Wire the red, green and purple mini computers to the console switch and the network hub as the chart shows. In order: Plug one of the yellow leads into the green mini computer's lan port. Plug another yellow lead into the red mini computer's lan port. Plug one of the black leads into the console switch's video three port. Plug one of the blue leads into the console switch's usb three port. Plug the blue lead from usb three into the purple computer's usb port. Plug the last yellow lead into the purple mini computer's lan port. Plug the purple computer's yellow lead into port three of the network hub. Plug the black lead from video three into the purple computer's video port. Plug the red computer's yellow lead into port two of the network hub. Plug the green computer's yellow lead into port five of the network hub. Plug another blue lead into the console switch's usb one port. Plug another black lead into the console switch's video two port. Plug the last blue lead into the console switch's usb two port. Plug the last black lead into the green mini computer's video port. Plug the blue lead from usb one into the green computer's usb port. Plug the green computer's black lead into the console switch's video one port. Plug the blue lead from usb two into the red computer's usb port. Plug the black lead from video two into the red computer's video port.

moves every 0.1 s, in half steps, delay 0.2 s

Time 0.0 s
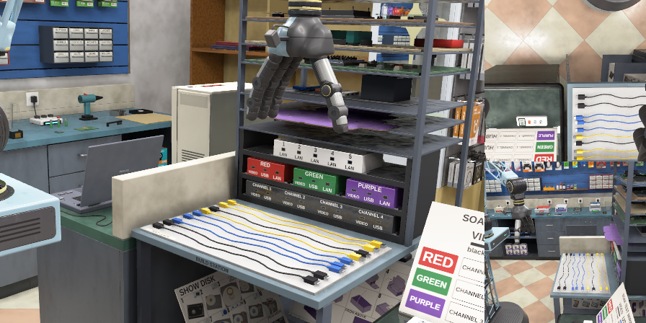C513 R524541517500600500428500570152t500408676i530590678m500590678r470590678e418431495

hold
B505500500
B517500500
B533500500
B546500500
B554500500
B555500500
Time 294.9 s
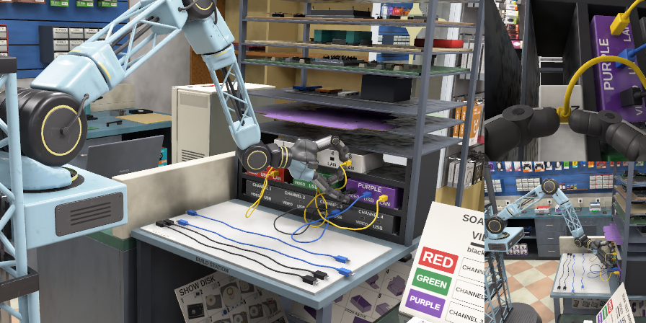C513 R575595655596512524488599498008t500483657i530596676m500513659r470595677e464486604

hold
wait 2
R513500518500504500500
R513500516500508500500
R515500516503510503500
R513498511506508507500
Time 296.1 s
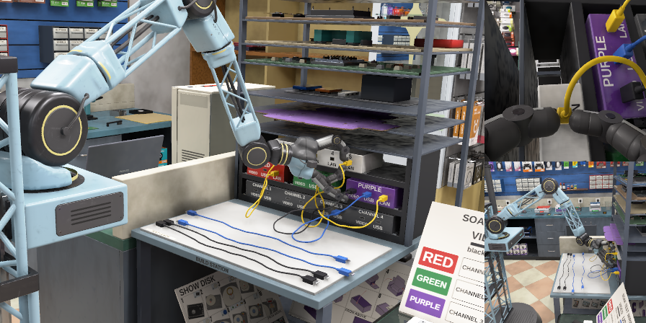C513 R575595656596515522484599502008t500483656i530595676m500514659r470595677e464485603

R510502508489500485500e502526518
R512502509490510488500
R512502509494514493500
R512500509501508503500
R512498507507500509500
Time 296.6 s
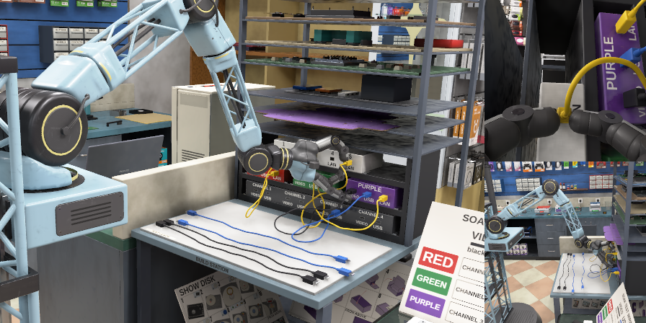C513 R575595656597509523492600495008t500483656i530595676m500514659r470595677e464489606

R512498507505498508500
hold
hold
hold
R505498504
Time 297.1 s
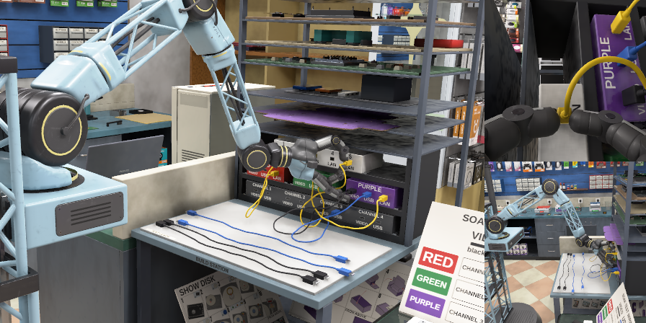C513 R575595656597512522488599498008t500483656i530595676m500514659r470595677e464487604

R502498501500500500500t500516492m500473484
R500498500t500512494i500507497m500480489r500508496
Rt500504498i500517491m500494496r500517491
Rt500497500i500526484m500504500r500528482
Rt500496501i500522485m500505501
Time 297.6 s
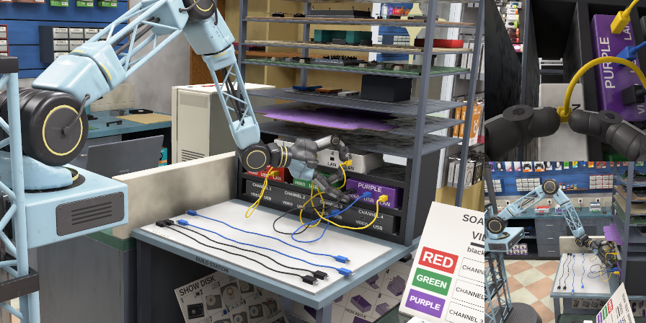C513 R575595655597512522488599498008t500483657i530602673m500514659r470601673e464487604

Ri500512490m500505501r500514489
R500500500t500497501i500506494r500510491
R491502496t500499500r500508493
R481500493m500499500r500507493
R468496490m500499500
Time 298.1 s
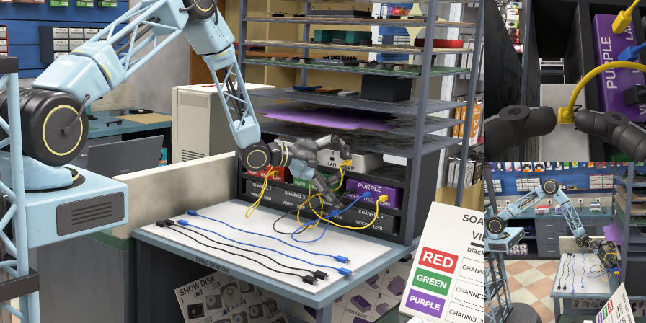C513 R575595655597512522488599499017t500479658i530623658m500519660r470625657e464486604

R458488486r500504496
R454476485r500506494
R456464481t500499501m500501500r500506494
R454454476r500502497
R447450471t500498500m500502500
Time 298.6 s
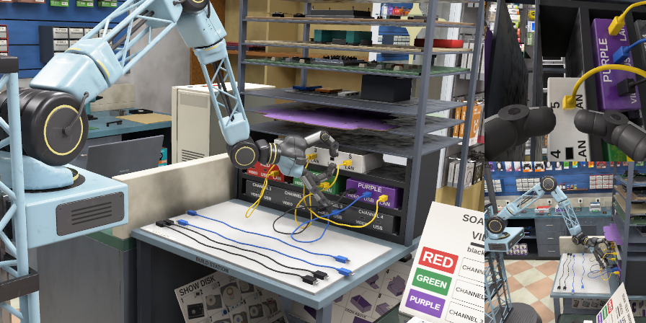C513 R565591652597512522488599498017t500479657i530624657m500519660r470628654e458480602

R439454464t500498500m500502500r500500499
R435464456t500498500m500502500r500500499
R433476451r500501499e474458473
R437486452r500501499
R461494468
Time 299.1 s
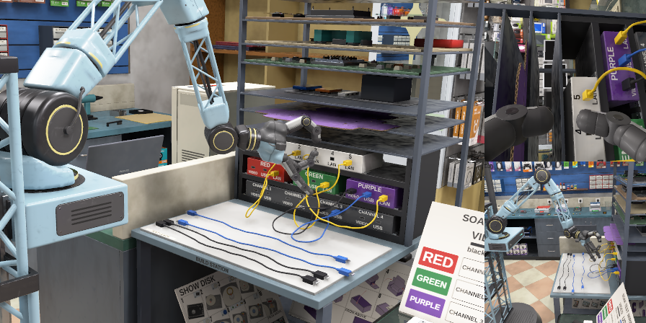C513 R549581642597512522488599498021t500477658i530624657m500521660r470622659e449466595

Rr500504496
hold
hold
Rr500503497
hold
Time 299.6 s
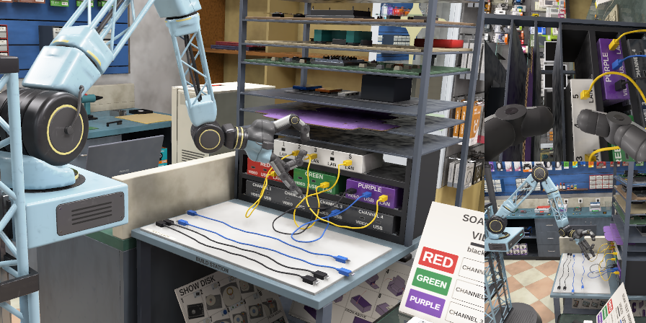C513 R544580638597512522488599498022t500477658i530625657m500521660r470622660e448464594

R492498493502502501500
R477494481504506500500
R469492473511512500500
R473492470516518502500r500503497
R484494470522522504500
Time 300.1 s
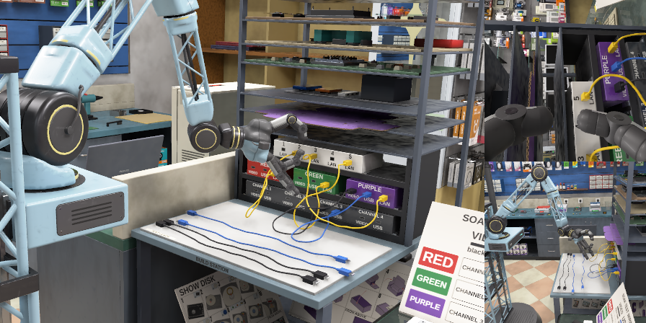C513 R540579634598511518488599502022t500477658i530625657m500521660r470621660e446462593

R493494467525526503500
R500496466526528504500r500503497
R505496465528526506500
R509496465527524508500
R512496464527524508500r500503497
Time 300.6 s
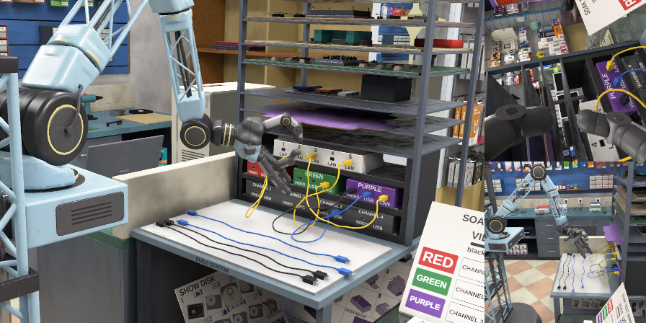C513 R538578626599514500487595527022t500477658i530625657m500521660r470619662e445461592

R514498464528524511500
R515500467528524511500r500503497
R518500464528524511500r500507494
R519502467528522511500
R517504466528522511500
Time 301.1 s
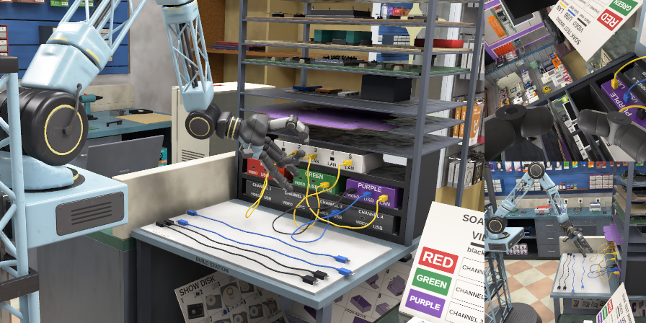C513 R541577617596523485488586550022t500477658i530625656m500521660r470617663e447458587

R517504466527522513500
R519506467527522513500
R520508469529522513500
R518512469529522513500
R518512470528520515500
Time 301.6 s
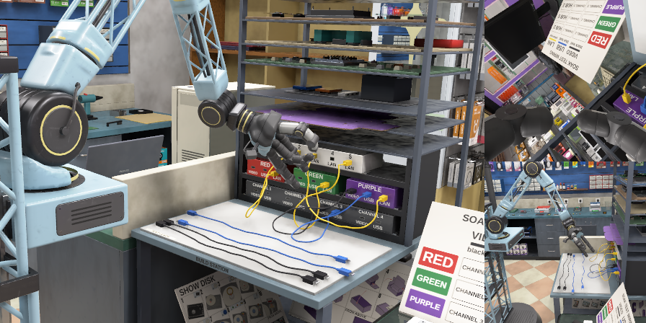C513 R546579608589537475492569572022t500477658i530625656m500521660r470625657e450454579

R518516470527520514500
R520518471527520514500
R519522473529520513500
R518524475529522513500
R516528476528522515500
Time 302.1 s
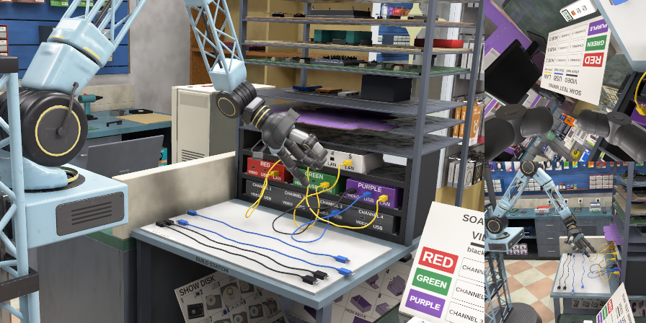C513 R551585600577556470501545589022t500477658i530625656m500521660r470625657e455450570

R517532479527520514500
R516536480527520514500
R513542482528522515500e536506473
R512548485529522513500e538510474
R511554489529520513500
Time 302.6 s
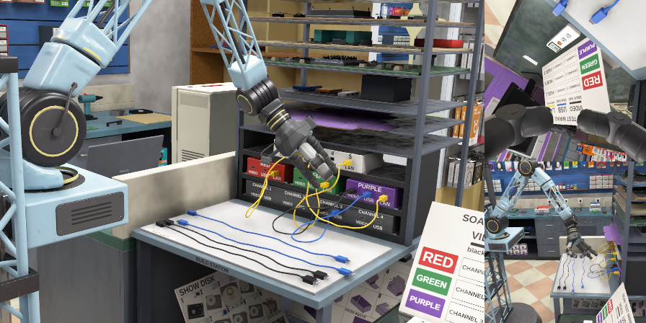C513 R555594594564572472515523596022t500477658i530625656m500521660r470625657e463451565

R509564493527520513500
R507572498529520513500
R506582502529520513500
R505588508527520513500
R502590511524518509500
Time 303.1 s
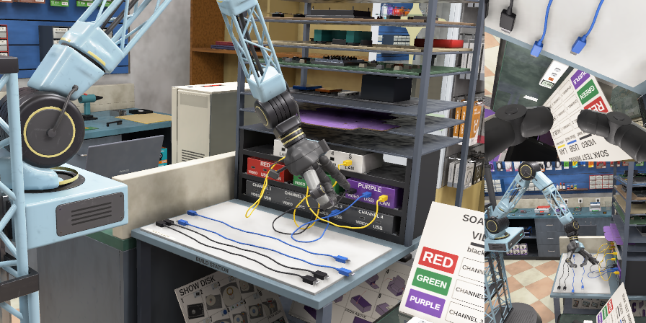C513 R557612593551584481533501595022t500477658i530625656m500521660r470625657e474458563

R503584514521514508500
R505570510515510506500e536544518
R509556505e530538518
R507540503e518528515
R503518503
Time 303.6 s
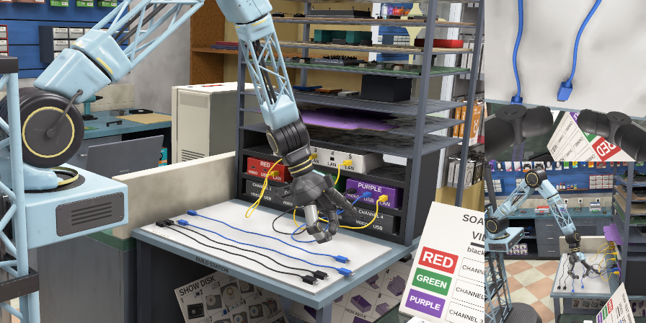C513 R558632596543589488544490589022t500477658i530625656m500521660r470625657e484470568

hold
hold
hold
R504512501
R506522502
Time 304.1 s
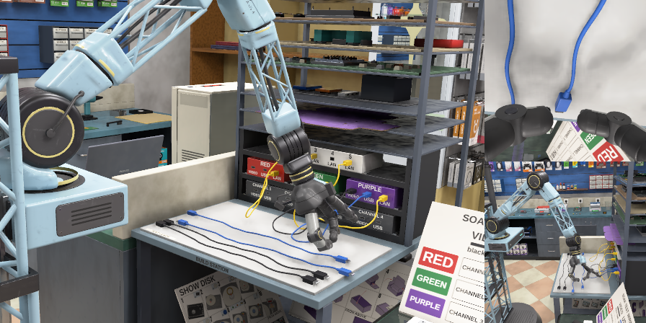C513 R558634597543589489544490589022t500477658i530625656m500521660r470625657e485471569

R505528504500498500500
R505526504500496500500
R506524500
R510520495
R513514494
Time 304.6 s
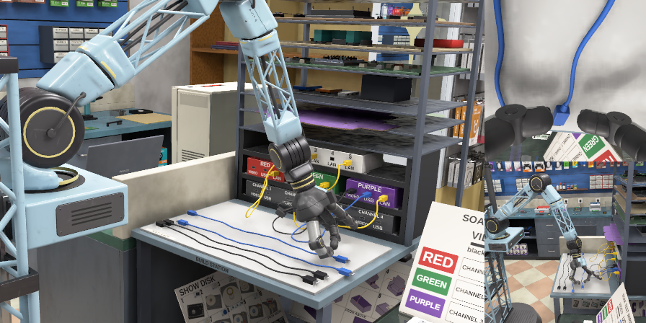C513 R560641597543590489542490590022t500477658i530625656m500521660r470625657e487477572

R511510494
R511506494
R508504495
R505500498
R503500499
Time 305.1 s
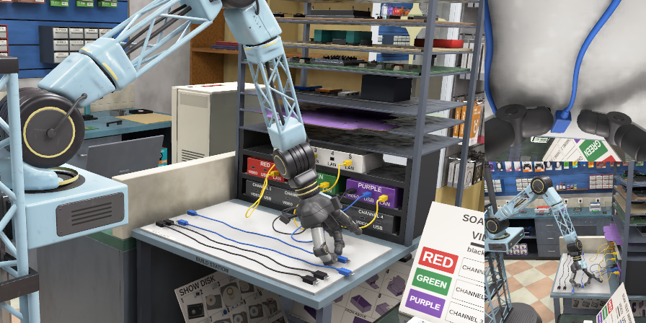C513 R563643596543590490542490590022t500477657i530625656m500521660r470625657e489479573

hold
Rt500501501m500498500
Rt500504501m500495500
Rt500504500m500495500
Rt500504500m500495500
Rt500504500m500495500
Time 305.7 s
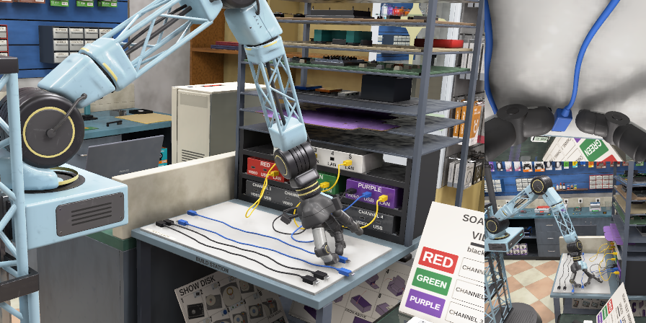C513 R563643596543590490542490590016t500479658i530625656m500518660r470625657e489479572

Rt500499500m500499500
Rt500500499i500498502m500497498r500498502
Ri500496504r500495504
Rt500502499i500495504m500496498r500494505
Ri500493505r500495504
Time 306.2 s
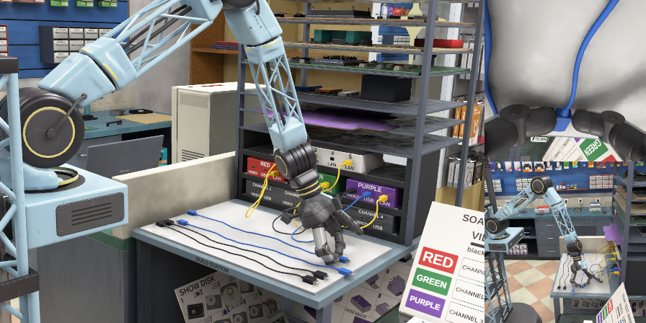C513 R563643596543590490542490590013t500480658i530623658m500516660r470623659e489479573

Ri500492506r500494505
Ri500495504r500494505
hold
R500498500t500503499i500496503m500496499r500499501
R499486497t500505497i500494504m500493497
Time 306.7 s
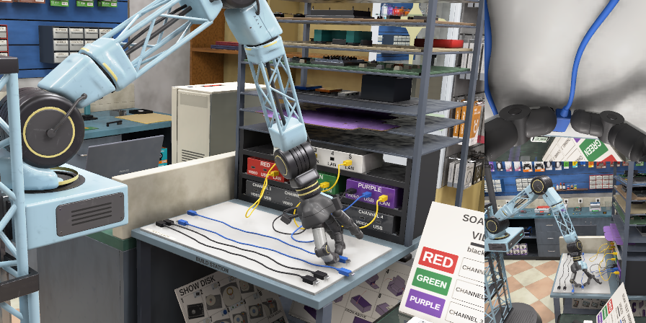C513 R563643596543590490542490590012t500480658i530616663m500515660r470615666e489479573

R498472495t500507497i500492505m500491496r500499501
R490454486t500505498i500492505m500493497r500496503
R483444478i500492505m500494498r500494504e479450464
R472430468502498501500i500493504e469436452
R463424458501496503500i500493504m500494497e460428442
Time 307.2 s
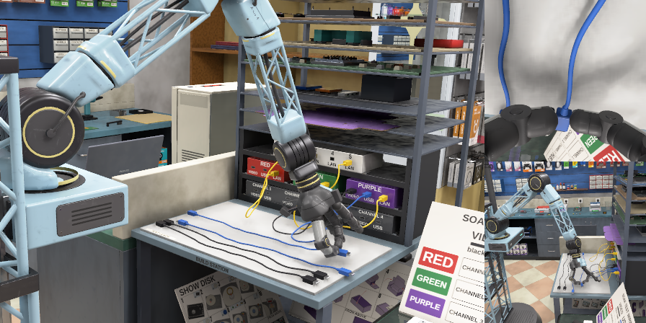C513 R561635593544589490542490590010t500481658i530607670m500514660r470612668e486472568

R452422452501492503500t500505497i500493504m500493496r500496502e451424437
R445422453500488504500t500506497i500494503m500492496r500495503e447422431
R438422459502484505500i500494503m500490495r500494503
R432422472502482505500t500507496m500489494r500494503
R426428497503476503500t500508495m500488493
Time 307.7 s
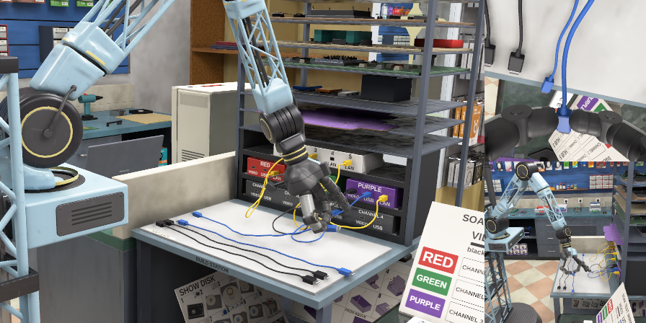C513 R548614582543590495534489593009t500481658i530597675m500514660r470605672e472452552

R427436523501470503500t500509495m500487493r500495502
R434450554502468501500t500510495m500486493r500495502
R443464577502468501500r500495502
R452478593501468498500
R458488598501468496500e488500519
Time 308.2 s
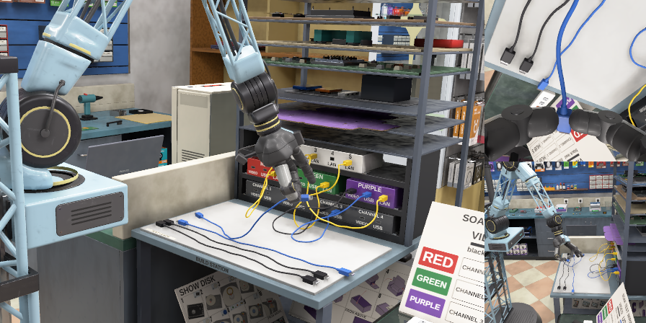C513 R531599591542590508509487599009t500482658i530595676m500514661r470597675e456440543

R463498602501468496500t500508496i500499501m500487493r500498501e498508527
R466504600501470496500t500509495m500486492e502512535
R466508596500472496500m500485491e500514540
R459510591500472494500t500508495m500487493e498512540
R456512586500472494500t500507496m500489494
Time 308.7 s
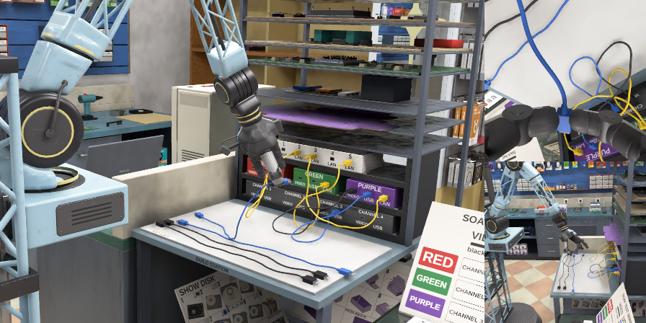C513 R521598617541589519482488598009t500482658i530595677m500514661r470594676e454441551

R455516585502470494500t500506496m500490494
R452522587500470496500t500505497m500492495
R448526585500470496500m500492496
R446530586500470496500t500506497m500491495
R445536582500470496500t500505497m500492496
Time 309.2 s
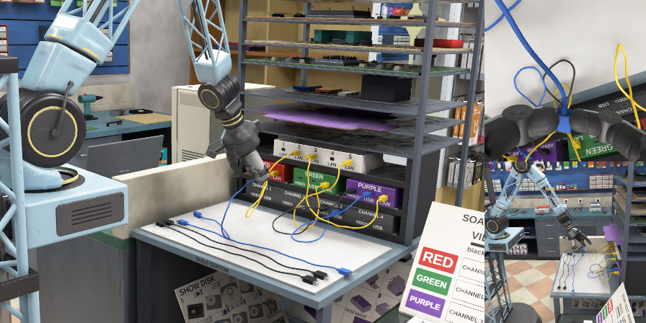C513 R509604639539587529456490589009t500482658i530594677m500514661r470594676e455446562

R451534567501474496500t500506497m500491495
R461530552501480498500t500507496m500489494
R467524541501482498500t500508495m500488493
R467528543501480498500t500507496m500489494
R459540553500476500500t500505497m500493496
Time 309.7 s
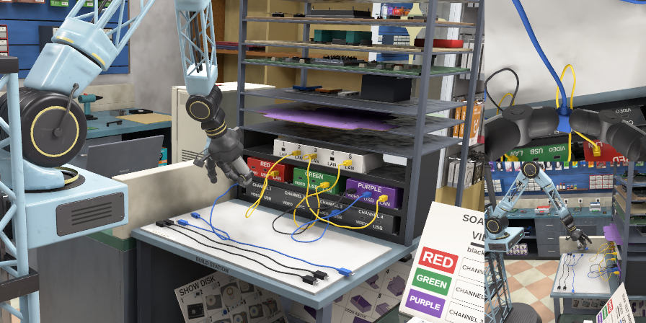C513 R497612656535586537438492578009t500482658i530594677m500514661r470594676e460454572

R450550562500470500500m500492496
R455552562500470500500m500493496
R474546557502474501500m500492496
R505536555502484501500t500506496m500490494
R532528562t500507496m500489494
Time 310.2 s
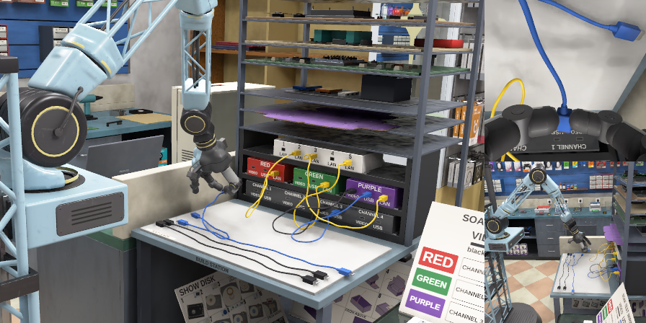C513 R486624671526586543421493561009t500482658i530594677m500514661r470594676e467465581

R543524566t500508495m500487493
R547522563t500509495m500486492
R549520557e470534555
R550518553e458532561
R549516546e449530562
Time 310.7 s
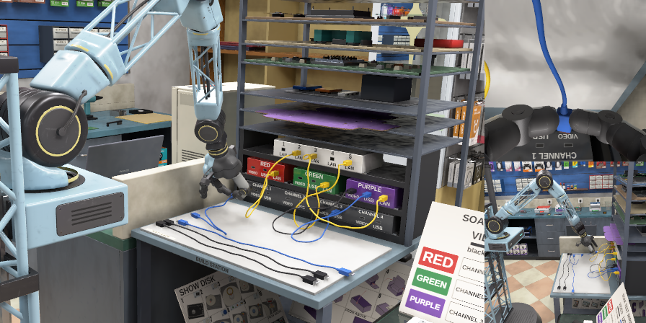C513 R497631687524586544420492559009t500482658i530594677m500514661r470594676e464475594

R547510539e444528558
R547506529e452528548
R543502521t500508495m500487493e467526537
R541502511t500507496m500489494e487522523
R536502505t500505497i500499500m500493496r500499500e500516511
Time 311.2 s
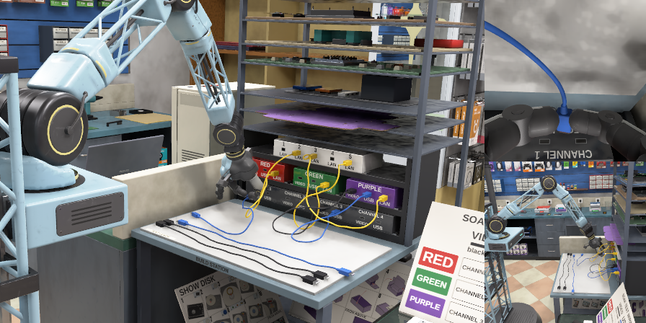C513 R508634696524586544420492559009t500482658i530594677m500514661r470594676e452481607

R521502502m500492496e505510504
R509500499r500501500e504502500
Ri500501499r500501500
hold
R500500500
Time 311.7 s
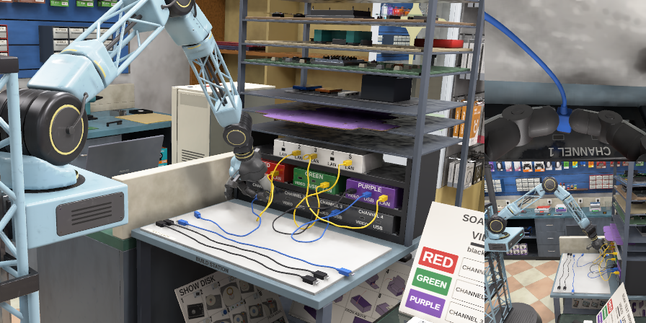C513 R513634697524586544420492559009t500482658i530593677m500514661r470594676e450485611

hold
R502504501496498499500
R504500501490498498500
R505496504482498495500
R506490507478498491500t500506497m500490495
R507492503474498490500t500507496m500488494e398554555
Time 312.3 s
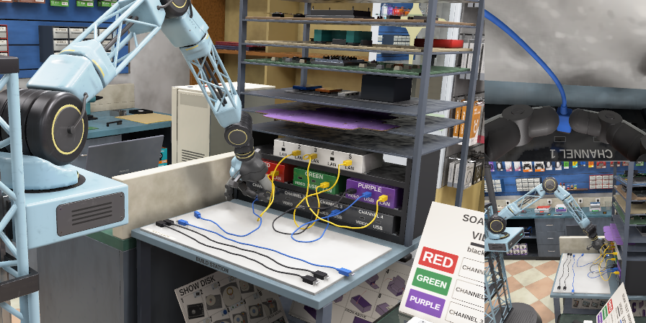C513 R514635697524588541419495558009t500482658i530594676m500514661r470594677e438489618

R509494504476498491500t500508496m500487493e422552543
R509494504478498491500t500509495m500486492e440550535
R505496504t500510494m500484491e460534521
Re479516509
hold
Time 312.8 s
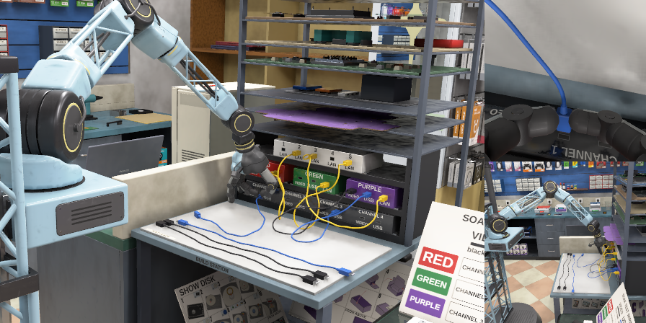C513 R516633697529593524418512556009t500482659i530594676m500513661r470594677e421500628

R500500500498500499500
hold
hold
hold
hold
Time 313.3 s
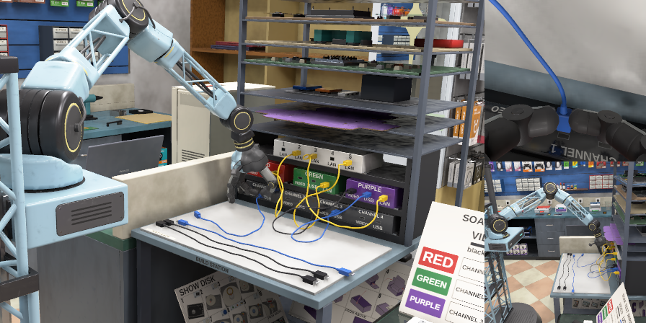C513 R516633698530593523418513556009t500482659i530594676m500513661r470594677e420500628

hold
hold
hold
R503500503498500499500
R504502506496500499500
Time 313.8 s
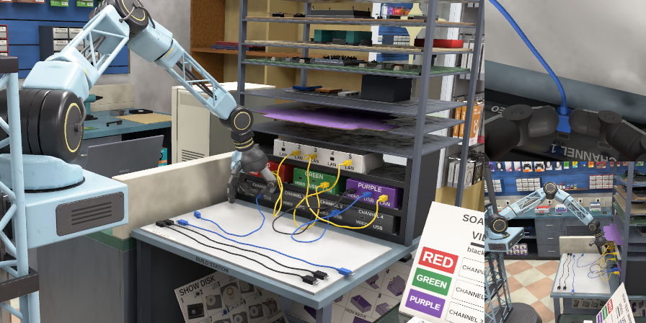C513 R516633698530593523418513556009t500482659i530594676m500513661r470594677e420500628

R505502508496500499500
R505502508496500499500
R505500508
R504502506498500499500
R504500506
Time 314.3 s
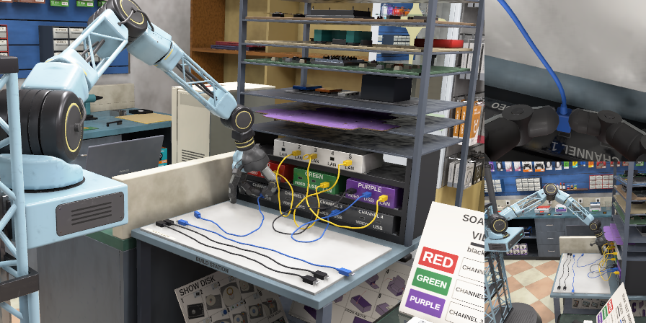C513 R518634699531593521418515556009t500482659i530594676m500513661r470594677e419504630

R504500506
R503500508
R503502508
hold
hold
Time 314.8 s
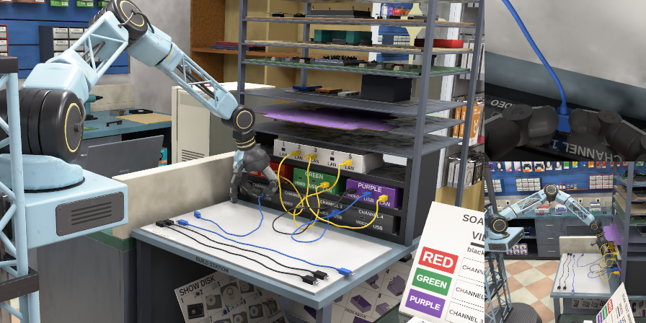C513 R518634700531593521419515556009t500482659i530594676m500513661r470594677e419505630

hold
hold
hold
hold
hold
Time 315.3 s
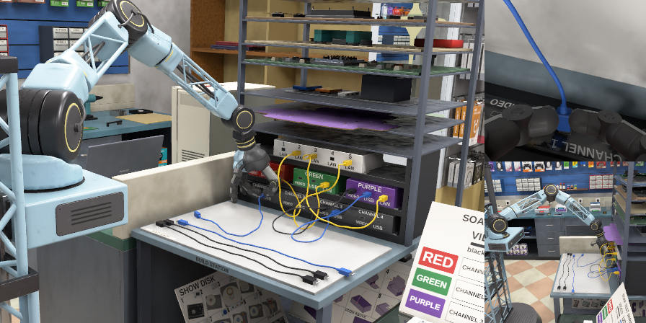C513 R518634700531593521419515556009t500482659i530594676m500513661r470594677e419505630

hold
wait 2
R504500506t500512493i500501500m500482489r500501499
R505500510501498498500t500517490i500502500m500474483r500502499
R504500512503496497500t500518489i500501500m500473482r500501499
R503500514503496497500
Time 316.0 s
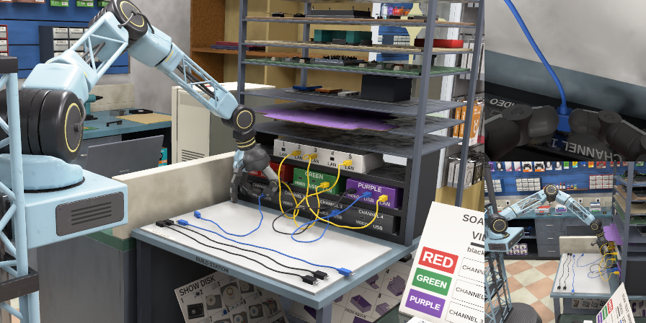C513 R518633701531593521418515556008t500482659i530595676m500513660r470594676e419505630

R504500517503496497500t500519488i500499500r500499500
R506500519505494498500
R506502519505494498500
R508502518
R508504518
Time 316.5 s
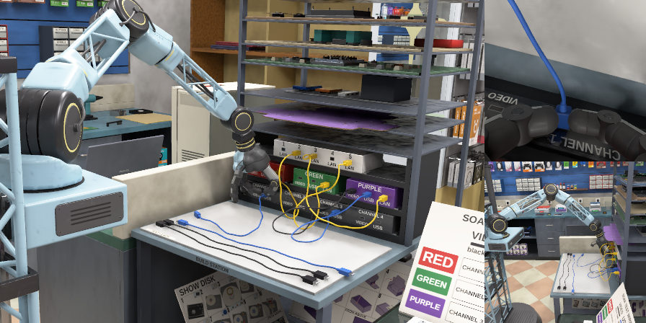C513 R519633702533591526417515554008t500481659i530595676m500513660r470594676e420503629

R508504518
hold
hold
hold
R503502508t500519488i500499501m500475484
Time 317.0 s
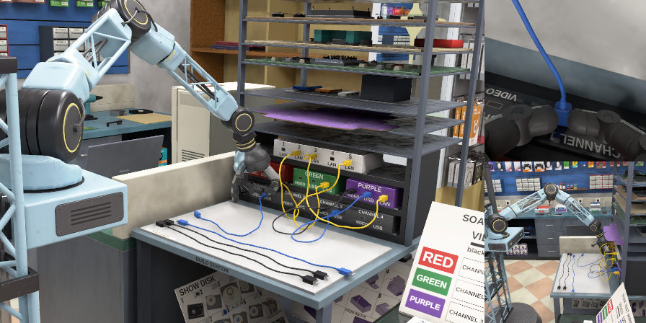C513 R519633703533590527416515553008t500481660i530595676m500512660r470594676e421503629

R498500499t500517489m500478486r500500501
Rt500512492i500507497m500484490r500508497
R498500499t500503496i500519490m500498497r500519490
Rt500497498i500523486m500507500r500521488
Rt500496498i500518488m500509500r500523484
Rt500495499i500509493m500510500
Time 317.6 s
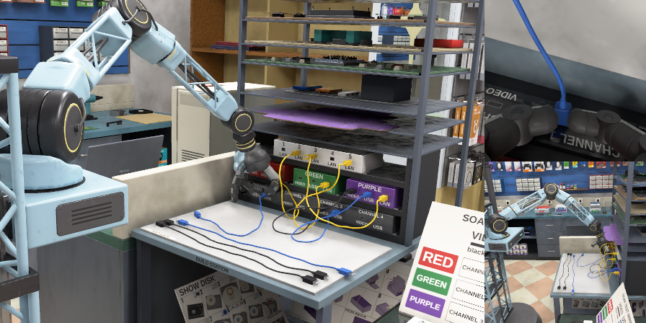C513 R519633702533590527416515553008t500481659i530607671m500512660r470605671e421502629

Rt500496499i500507494m500505500r500510492
Rt500497499m500501500
R500502500502498501500t500498500i500505496
R500504496511498500500i500505496e535470481
R499504491519500496500
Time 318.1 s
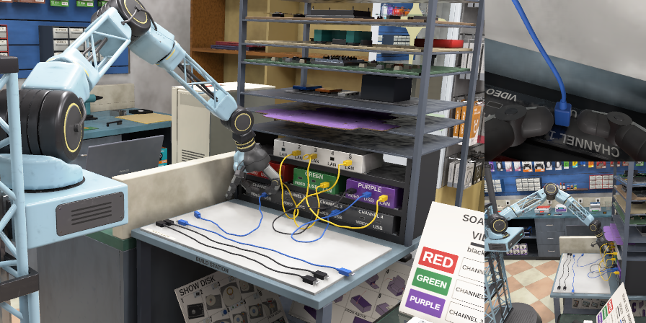C513 R519633702533590527417515553022t500476657i530618663m500521660r470625657e421502628

R500504489519500496500i500505496
R498502493513498499500t500501500
R500504494511498500500t500502500
R498506493511500500500i500502498
R498502493511500500500
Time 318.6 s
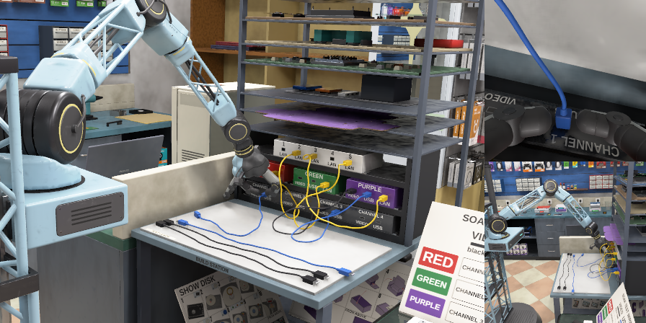C513 R519634701535585539416510554022t500475658i530623658m500521660r470625657e437491619

R498504493509500499500
R500500496511498500500
R496502499511498500500
R501498498511498500500
R499498497511498500500
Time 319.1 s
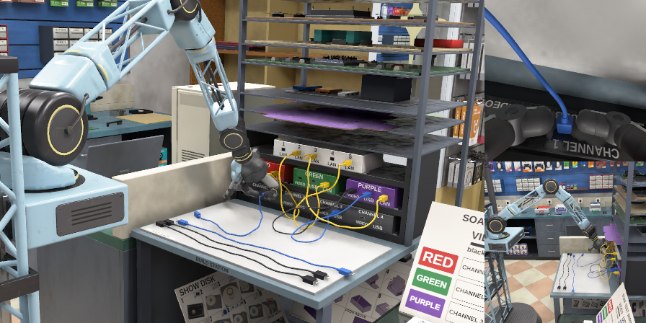C513 R518635700537581546417507555021t500477657i530623659m500521660r470625657e462486605

R501500498513500499500
R501502498518500498500
R501502498520498497500
hold
hold
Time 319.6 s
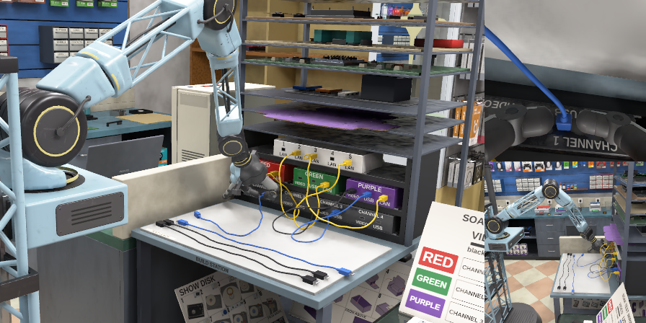C513 R518634700538576553417503555021t500477657i530623659m500521660r470625657e479489595

hold
R501502498502500501500
hold
hold
hold
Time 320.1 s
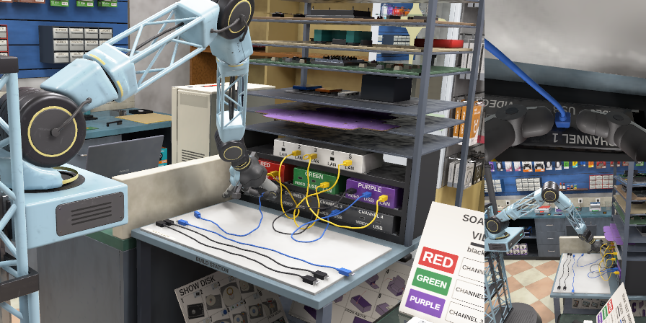C513 R518634700538572558416500555021t500477657i530623659m500521660r470625657e487493589

hold
R498500499
hold
R497500501
hold
